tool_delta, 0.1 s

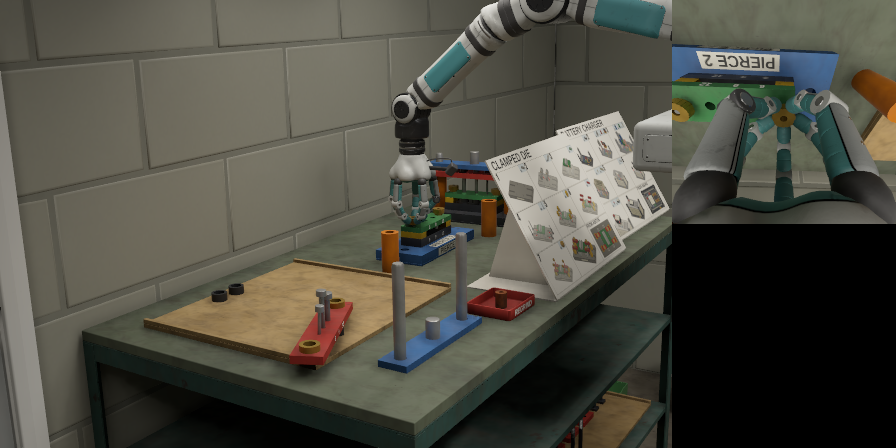R 160 451 1911, 0 100 0, -100 0 -8, 21, tips 0 -19 145, 17 -6 145, 11 15 145, -11 15 145, -17 -6 146. Base. Camera 544, -1 23 97, 100 4 0

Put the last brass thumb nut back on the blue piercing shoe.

R501500502500500551485t500514492i487506493m490487491r508482490l518504489 B500500500
